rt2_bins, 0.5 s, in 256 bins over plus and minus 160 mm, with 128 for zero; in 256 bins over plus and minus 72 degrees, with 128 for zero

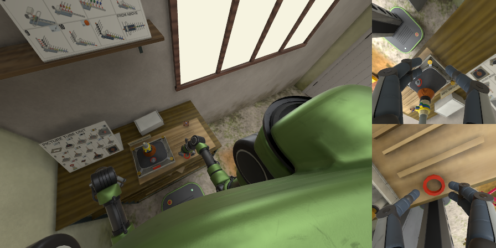R 370 -173 853, 0 0 -100, -27 -96 0, 57, tips 0 -38 146, 12 36 146, -12 36 146. L 348 270 1073, 0 0 -100, 76 65 0, 46, tips 0 31 145, 12 -31 147, -12 -31 146. Base. Camera 93 -30 1820, 47 -23 -85, -43 -90 0

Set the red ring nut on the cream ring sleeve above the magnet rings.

0 128 128 113 128 128 128 139 128 128 128 128 128 128 128 128 128 128 128 128 128 128 128 163 128 128 128 128 128 128 128 128 128 128 128 128
